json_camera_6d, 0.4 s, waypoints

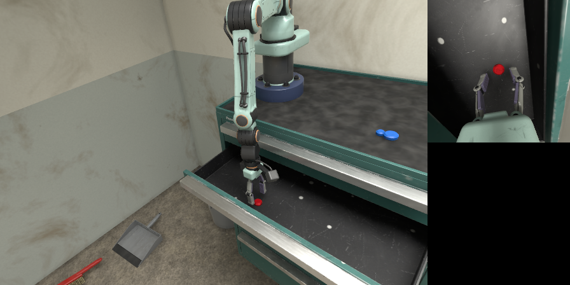R 126 151 780, 19 84 51, -70 48 -53, 44. Camera 1375, -15 -82 -55
{"arm": {"position": [0.126, 0.151, 0.780], "rotation": [0.691, 0.253, -0.677, -0.697, 0.482, -0.531], "gripper": 0.044}}

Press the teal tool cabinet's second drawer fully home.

{"arm": {"position": [0.081, 0.113, 0.710], "rotation": [0.695, 0.279, -0.663, -0.702, 0.462, -0.541], "gripper": 0.020}}
